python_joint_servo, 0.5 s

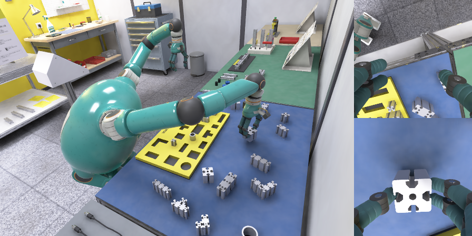R joints 139 60 -98 63 -69 89 2, 660 -241 61, 0 0 -100, -88 -47 0, 40, tips 0 -29 145, 12 28 147, -12 28 147. L joints 156 93 -83 110 -57 111 88, 422 286 210, -1 0 -100, 84 54 -1, 67, tips 0 43 145, 12 -41 147, -12 -41 147. Torso joints 258. Base. Camera 317 -961 655, 3 84 -55, 99 -11 -11
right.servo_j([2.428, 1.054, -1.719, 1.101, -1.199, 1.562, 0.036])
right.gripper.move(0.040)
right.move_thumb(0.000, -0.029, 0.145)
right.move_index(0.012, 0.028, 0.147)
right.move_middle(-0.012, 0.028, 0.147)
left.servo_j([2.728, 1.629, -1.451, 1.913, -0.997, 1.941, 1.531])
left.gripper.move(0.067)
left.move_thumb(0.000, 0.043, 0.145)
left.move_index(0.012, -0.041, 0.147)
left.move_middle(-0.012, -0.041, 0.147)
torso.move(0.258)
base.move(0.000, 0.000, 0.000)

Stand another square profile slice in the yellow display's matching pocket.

right.servo_j([2.535, 1.427, -1.673, 1.727, -1.204, 1.598, 0.104])
right.gripper.move(0.025)
right.move_thumb(0.000, -0.013, 0.140)
right.move_index(0.012, 0.016, 0.144)
right.move_middle(-0.012, 0.015, 0.144)
left.servo_j([2.728, 1.628, -1.451, 1.912, -0.997, 1.942, 1.531])
left.move_index(0.012, -0.042, 0.147)
left.move_middle(-0.012, -0.042, 0.147)
